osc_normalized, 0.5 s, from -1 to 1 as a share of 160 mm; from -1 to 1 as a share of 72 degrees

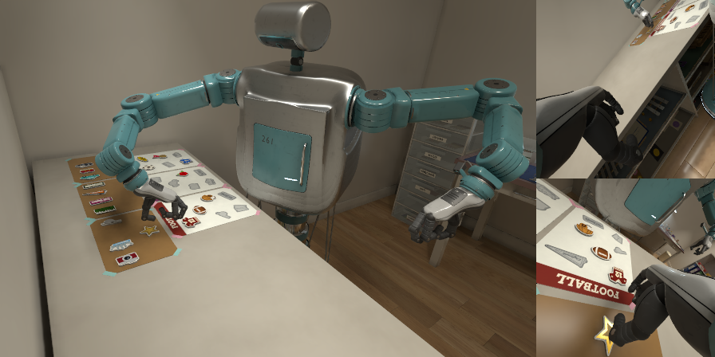R 444 -192 25, 0 0 -100, -64 77 0, 30, tips 16 16 107, 16 78 107, 6 44 74. L 273 459 132, 0 0 -100, -77 64 0, 28, tips 16 -17 107, 16 -76 107, 6 -44 75. Base. Camera 983 429 535, -80 -44 -41, -51 86 7

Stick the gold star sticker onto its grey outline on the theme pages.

[0.226, -0.130, -0.031, 0.002, 0.002, -0.372, 0.37, 0.000, 0.000, 0.000, 0.000, 0.000, 0.000, 0.000, 0.000, 0.000, 0.000, 0.000, 0.000, 0.000, 0.000, 0.000, 0.41, 0.000, 0.000, 0.000, 0.000, 0.000, 0.000, 0.000, 0.000, 0.000, 0.000, 0.000, 0.000]
